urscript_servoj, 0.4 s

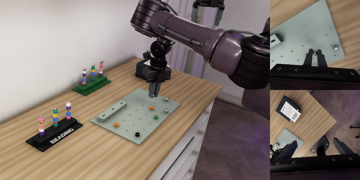R joints 139 23 -136 77 -80 47 155, 556 -232 1209, 0 0 -100, -43 -90 0, 110. L joints 98 15 -115 82 -68 10 144, 523 62 935, 0 0 -100, -22 -98 0, 14. Torso joints 786. Base. Camera -205 831 1509, 65 -59 -47, -62 -77 11
servoj([2.4223, 0.4055, -2.3756, 1.3507, -1.4001, 0.8218, 2.7054]) # right
rq_move(0) # right
servoj([1.7091, 0.2666, -2.0047, 1.4249, -1.1892, 0.1826, 2.5182]) # left
rq_move(222) # left
set_torso([0.786])
set_base([0.000, 0.000, 0.0000])

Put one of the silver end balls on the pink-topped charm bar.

servoj([2.4243, 0.4021, -2.3783, 1.3450, -1.4038, 0.8273, 2.6989]) # right
servoj([1.7787, 0.5331, -1.9939, 1.5604, -1.2530, 0.1785, 2.6411]) # left
rq_move(254) # left
set_torso([0.784])
set_base([0.000, 0.000, 0.0005])
